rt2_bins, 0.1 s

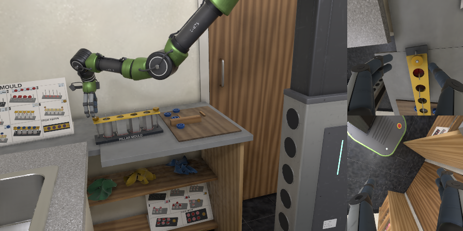R 179 -159 904, 26 16 -95, 72 62 30, 126, tips 0 -75 146, 12 74 147, -12 74 147. L 399 756 1012, -15 4 -99, 98 -13 -16, 78, tips 0 60 145, 12 -34 147, -12 -36 147. Base. Camera -814 583 1384, 93 -14 -33, -17 -98 -6

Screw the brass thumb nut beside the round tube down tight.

0 128 128 128 128 128 128 0 128 128 128 128 128 128 128 128 128 129 128 128 128 125 142 112 128 127 128 128 123 128 128 128 128 128 128 128
